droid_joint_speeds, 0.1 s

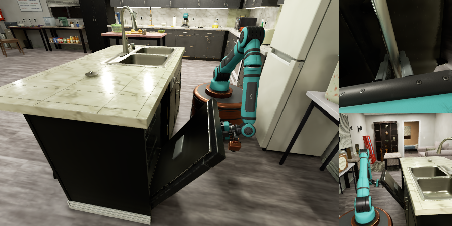R joints -55 47 109 -77 82 66, 643 447 481, 70 -68 -22, -16 15 -97, 20. Camera 1331 1000 1131, -48 -71 -52, -83 55 2

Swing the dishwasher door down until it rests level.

[0.00, -0.01, 0.02, -0.03, -0.01, 0.01, 0.70]
